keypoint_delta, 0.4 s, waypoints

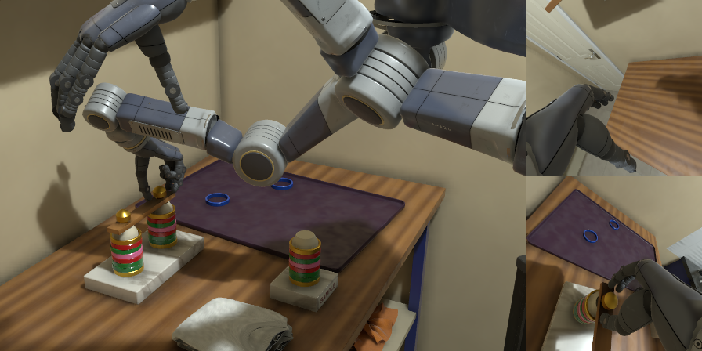R -216 565 1232, 1 100 0, 69 0 72, 44, tips 15 17 125, 24 76 126, 6 77 125, -10 41 61, -22 39 56. L -148 212 669, 0 100 0, 95 0 30, 96, tips 15 12 123, 21 -106 124, 4 -106 125, -13 -107 122, -28 -104 102. Base. Camera 721, 0 40 92, 100 1 0

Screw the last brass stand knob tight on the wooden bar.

R508458495485499486511500514t500489500i500512500m500511500r500500504l500500502 L500500500500500500500500500 B500500500
